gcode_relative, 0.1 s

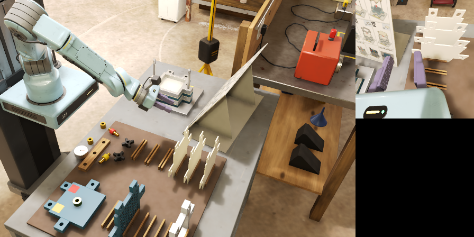R 660 -43 202, 89 19 -41, 26 -96 13, 42. Base. Camera 1027 -869 962, -28 69 -66, 91 40 4

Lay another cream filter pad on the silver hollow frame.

G91 G1 X7.8 Y-10.7 Z-9.3 A2.4 B-2.8 C-3.6 S41.6
